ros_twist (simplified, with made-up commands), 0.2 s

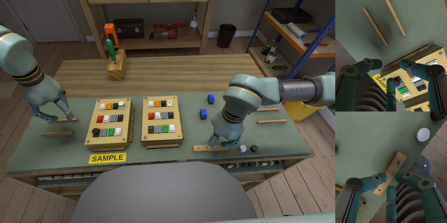R 347 -197 73, 0 0 -100, -100 0 0, 20, tips 0 -18 147, 15 9 147, -15 9 147. L 446 324 148, 0 0 -100, 100 -1 0, 37, tips 0 27 146, 23 -14 147, -23 -14 147. Base. Head -4 52. Camera 100 -4 578, 61 -4 -79, -7 -100 0

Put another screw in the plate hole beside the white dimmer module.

right_twist: {linear: {x: -0.005, y: -0.003, z: -0.090}, angular: {x: 0.00, y: 0.00, z: 0.00}}
right_gripper: {position: 0.020}
right_thumb: {thumb_x: 0.000, thumb_y: 0.000, thumb_z: 0.000}
right_index: {index_x: 0.000, index_y: 0.000, index_z: 0.000}
right_middle: {middle_x: 0.000, middle_y: 0.000, middle_z: 0.000}
left_twist: {linear: {x: 0.000, y: 0.000, z: 0.000}, angular: {x: 0.00, y: 0.00, z: 0.00}}
left_gripper: {position: 0.037}
left_thumb: {thumb_x: 0.000, thumb_y: 0.000, thumb_z: 0.000}
left_index: {index_x: 0.000, index_y: 0.000, index_z: 0.000}
left_middle: {middle_x: 0.000, middle_y: 0.000, middle_z: 0.000}
cmd_vel: {linear: {x: 0.000, y: 0.000}, angular: {z: 0.00}}
head: {pan: 0.00, tilt: 0.00}
